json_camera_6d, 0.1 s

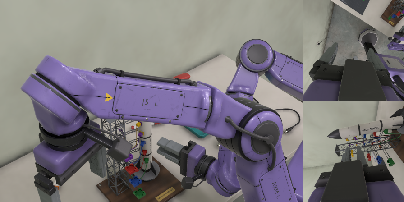R 32 129 1238, -82 -36 43, 1 76 65, 22. L -121 143 709, 1 76 65, 57 -54 62, 94. Camera 1132, -1 -76 -65
{"right": {"position": [0.032, 0.129, 1.238], "rotation": [0.566, -0.542, 0.621, 0.008, 0.758, 0.653], "gripper": 0.022}, "left": {"position": [-0.121, 0.143, 0.709], "rotation": [-0.823, -0.364, 0.436, 0.568, -0.541, 0.620], "gripper": 0.094}}

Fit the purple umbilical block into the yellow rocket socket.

{"right": {"position": [0.034, 0.129, 1.237], "rotation": [0.568, -0.540, 0.621, 0.008, 0.758, 0.652], "gripper": 0.022}, "left": {"position": [-0.121, 0.143, 0.710], "rotation": [-0.823, -0.364, 0.436, 0.568, -0.541, 0.621], "gripper": 0.094}}
